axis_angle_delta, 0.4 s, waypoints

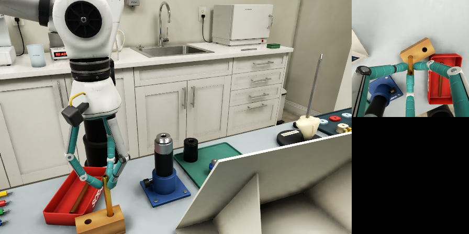R 507 -58 124, 0 0 -100, -85 -52 0, 10, tips 0 -11 200, 11 6 200, -9 5 200. Base. Camera 927 -98 432, -84 37 -40, 40 91 0

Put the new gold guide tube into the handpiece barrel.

position: 0.0 0.0 1.2; rotation: -0.45 -0.82 -0.34 0.6; gripper: 1.6; thumb: 0.0 1.9 -0.8; index: -2.4 -1.5 -1.2; middle: 2.4 -1.4 -1.2
